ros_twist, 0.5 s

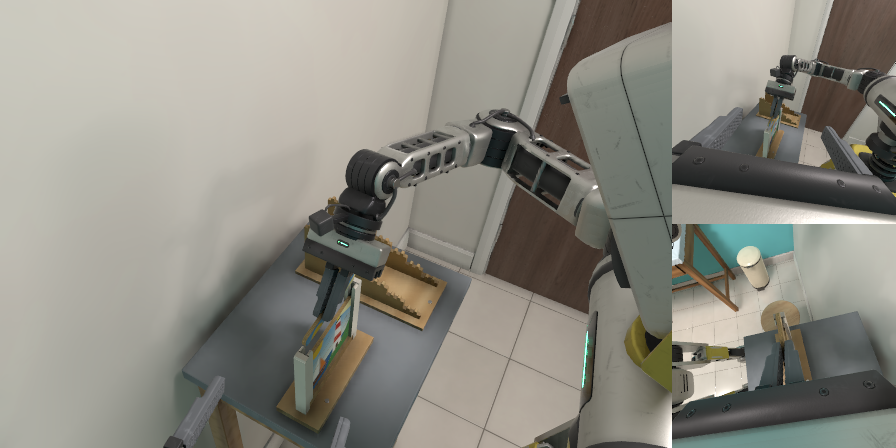R 433 -39 1053, 7 61 -79, 99 -12 0, 5. L 380 201 1224, 12 -97 -23, -99 -11 -8, 110. Base. Camera 259 393 1685, 25 -67 -70, -92 -38 3

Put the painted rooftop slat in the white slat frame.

right_twist: {linear: {x: 0.000, y: 0.001, z: -0.053}, angular: {x: 0.00, y: 0.00, z: 0.02}}
right_gripper: {position: 0.000}
left_twist: {linear: {x: 0.000, y: 0.000, z: 0.000}, angular: {x: 0.00, y: 0.00, z: 0.00}}
left_gripper: {position: 0.110}
cmd_vel: {linear: {x: 0.000, y: 0.000}, angular: {z: 0.000}}
